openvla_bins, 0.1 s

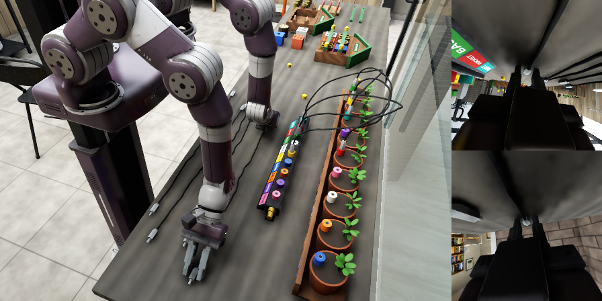R -73 283 752, -26 97 1, 93 25 -27, 25. L 153 -105 1159, 26 8 96, -93 -25 27, 25. Base. Camera 742, 0 -73 -69

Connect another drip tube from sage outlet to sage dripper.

128 128 128 128 128 128 67 128 128 128 128 128 128 67 128 128 128
